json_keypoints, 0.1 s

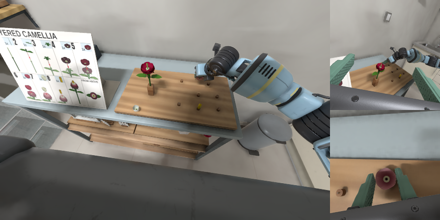R 698 -116 51, 59 14 -80, 22 -98 0, 38. L 396 367 367, 64 -77 -7, -76 -64 7, 110. Base. Camera 210 9 447, 53 7 -85, 13 -99 0
{"right": {"points": [627.4, -132.6, 146.5, 692.0, -88.0, 51.2, 704.6, -144.5, 51.0]}, "left": {"points": [318.8, 459.2, 375.0, 346.1, 325.5, 371.1, 445.1, 409.2, 362.1]}, "base": [0.0, 0.0, 0.000]}

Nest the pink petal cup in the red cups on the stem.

{"right": {"points": [626.0, -129.8, 164.5, 690.6, -85.4, 69.2, 703.2, -141.4, 69.0]}, "left": {"points": [318.7, 459.2, 375.0, 346.0, 325.6, 371.1, 445.1, 409.3, 362.2]}}
